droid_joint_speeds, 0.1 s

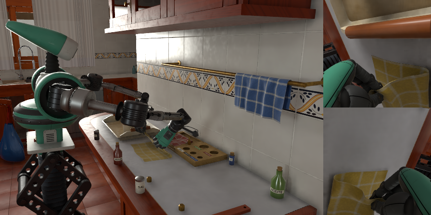R joints 80 39 -93 67 123 -87 149, 495 -132 75, 5 85 -53, -75 -32 -58, 0, tips 14 48 123, 21 55 127, 3 47 126, -13 47 122, -28 49 109. L joints 87 34 -105 67 133 -81 148, 496 89 83, 3 -85 -52, 74 -33 59, 0, tips 15 -49 122, 23 -54 127, 5 -50 124, -13 -47 122, -27 -49 109. Torso joints 333. Base. Camera -90 -1316 591, 43 87 -23, 89 -45 -1

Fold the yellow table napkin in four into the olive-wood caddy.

[0.00, 0.08, -0.12, 0.16, 0.10, 0.03, 0.12, 1.00, 0.000, 0.000, 0.000, 0.000, 0.000, 0.000, 0.000, 0.000, 0.000, 0.000, 0.000, 0.000, 0.000, 0.000, 0.000, -0.01, 0.09, -0.05, 0.25, -0.05, 0.09, 0.17, 1.00, 0.000, 0.000, 0.000, 0.000, 0.000, 0.000, 0.000, 0.000, 0.000, 0.000, 0.000, 0.000, 0.000, 0.000, 0.000, 0.000, 0.000, 0.000, 0.00]
